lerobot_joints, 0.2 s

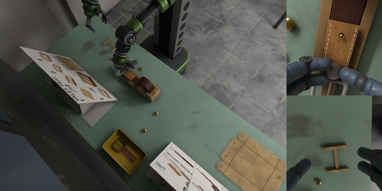R joints -27 -11 103 -19 -58 -149, 427 -80 128, -2 0 -100, -100 -2 2, 69, tips 0 -43 145, 12 42 146, -12 42 146. L joints -6 0 76 -15 -40 -156, 503 195 34, -3 0 -100, 99 16 -3, 13, tips 0 16 129, 12 -13 131, -12 -15 131. Torso joints 811. Base. Camera 757 661 903, -23 -31 -92, -70 71 -6
{"right_j1.pos": -26.6, "right_j2.pos": -10.5, "right_j3.pos": 102.8, "right_j4.pos": -18.7, "right_j5.pos": -57.7, "right_j6.pos": -149.3, "right_grip.pos": 54, "right_thumb_x.pos": 0.0, "right_thumb_y.pos": -43.4, "right_thumb_z.pos": 145.2, "right_index_x.pos": 11.5, "right_index_y.pos": 42.2, "right_index_z.pos": 146.3, "right_middle_x.pos": -11.5, "right_middle_y.pos": 42.4, "right_middle_z.pos": 146.3, "left_j1.pos": -5.9, "left_j2.pos": 0.0, "left_j3.pos": 76.3, "left_j4.pos": -14.8, "left_j5.pos": -40.0, "left_j6.pos": -156.4, "left_grip.pos": 10, "left_thumb_x.pos": 0.0, "left_thumb_y.pos": 15.7, "left_thumb_z.pos": 129.1, "left_index_x.pos": 11.5, "left_index_y.pos": -13.0, "left_index_z.pos": 130.6, "left_middle_x.pos": -11.5, "left_middle_y.pos": -15.2, "left_middle_z.pos": 131.2, "t1.pos": 810.9, "forward.pos": 0.0, "left.pos": 0.0, "turn_left.pos": 0.0}

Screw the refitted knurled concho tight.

{"right_j1.pos": -26.6, "right_j2.pos": -10.5, "right_j3.pos": 102.8, "right_j4.pos": -18.8, "right_j5.pos": -57.7, "right_j6.pos": -149.3, "right_grip.pos": 55, "right_thumb_x.pos": 0.0, "right_thumb_y.pos": -43.7, "right_thumb_z.pos": 145.2, "right_index_x.pos": 11.5, "right_index_y.pos": 42.5, "right_index_z.pos": 146.3, "right_middle_x.pos": -11.5, "right_middle_y.pos": 42.3, "right_middle_z.pos": 146.2, "left_j1.pos": -5.5, "left_j2.pos": -0.5, "left_j3.pos": 76.7, "left_j4.pos": -13.1, "left_j5.pos": -38.3, "left_j6.pos": -159.5, "left_grip.pos": 11, "left_thumb_x.pos": 0.0, "left_thumb_y.pos": 17.8, "left_thumb_z.pos": 129.1, "left_index_x.pos": 11.5, "left_index_y.pos": -14.0, "left_index_z.pos": 130.6, "left_middle_x.pos": -11.5, "left_middle_y.pos": -16.2, "left_middle_z.pos": 131.2, "t1.pos": 810.9, "forward.pos": -0.2, "left.pos": 0.0, "turn_left.pos": 0.0}
